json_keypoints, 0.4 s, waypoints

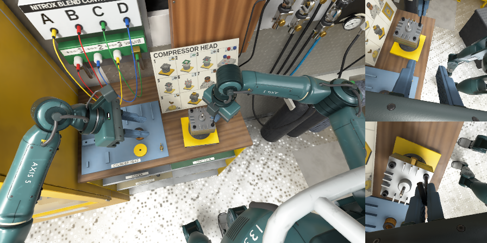R 450 -20 203, -1 1 -100, -89 -45 0, 5. L 418 220 328, -1 -71 -71, -100 2 -1, 34. Base. Camera 190 169 807, 41 -11 -91, -26 -97 0
{"right": {"points": [450.4, -20.8, 323.2, 461.1, -14.3, 203.2, 438.4, -25.9, 203.3]}, "left": {"points": [419.2, 304.6, 413.0, 391.5, 220.1, 328.0, 445.2, 219.1, 328.5]}, "base": [0.0, 0.0, 0.000]}

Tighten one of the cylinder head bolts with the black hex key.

{"right": {"points": [449.4, -21.4, 322.2, 459.2, -18.3, 202.2, 439.6, -22.3, 202.1]}, "left": {"points": [419.5, 304.7, 412.8, 391.7, 220.3, 327.8, 445.5, 219.2, 328.3]}, "base": [-0.2, 0.0, 0.001]}
